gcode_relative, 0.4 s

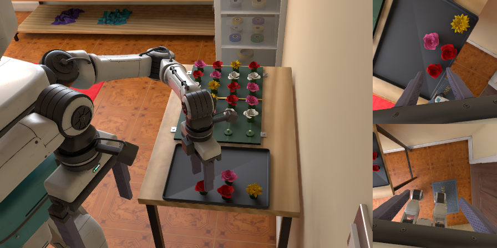R 371 -33 301, 0 0 -100, 0 -100 0, 128. L 396 309 65, -1 0 -100, 80 -60 -1, 60. Base. Camera 730 -325 889, -38 65 -66, 89 44 -7

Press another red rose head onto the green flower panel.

T2 G91 G1 X-0.3 Y1.1 Z-30.7 A-0.4 B-0.5 C0.0 S59.8
